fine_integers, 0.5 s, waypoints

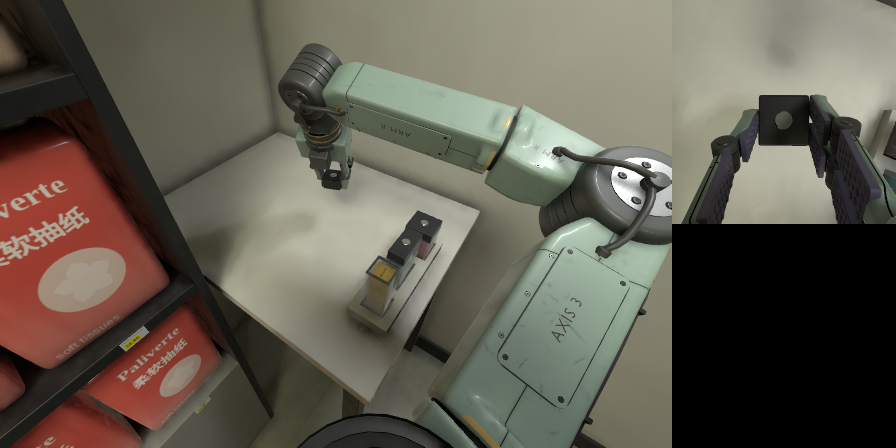R 729 195 161, 44 4 -90, 8 -100 0, 42. Base. Head 18 45. Camera 233 25 531, 68 22 -70, 31 -95 0
72909,19506,16110,-30384,-1271,-7103,4230,0,0,0,3176,7774

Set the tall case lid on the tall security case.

65844,14449,17641,-27732,-9350,-6338,3661,-7,-2,0,3185,7761
